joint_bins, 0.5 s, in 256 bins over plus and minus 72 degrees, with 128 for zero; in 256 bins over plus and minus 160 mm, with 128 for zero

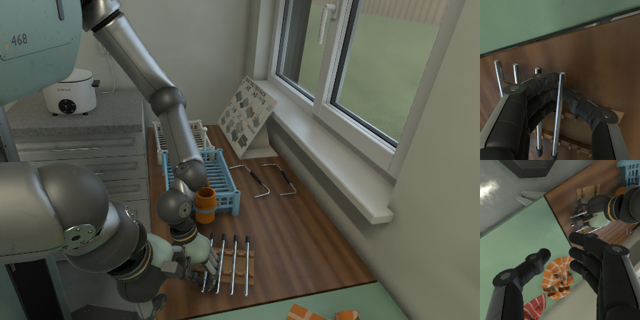R joints 64 71 -88 120 -50 -3 44, 421 -214 237, 10 46 -88, 1 88 47, 25, tips 0 -23 145, 23 21 146, 0 20 146, -23 21 146. L joints 34 12 -77 78 -46 -64 124, 449 -21 28, 30 1 -95, -95 -8 -30, 5, tips 0 12 145, 23 -10 147, 0 -10 146, -23 -10 147. Torso joints 923. Base. Camera 558 -560 689, -7 87 -49, 99 12 8

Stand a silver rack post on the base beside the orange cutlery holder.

128 128 128 128 128 128 128 53 128 128 128 128 128 128 128 128 128 128 128 128 123 137 147 154 107 124 139 0 128 128 128 128 128 128 128 128 128 128 128 128 128 128 128 128
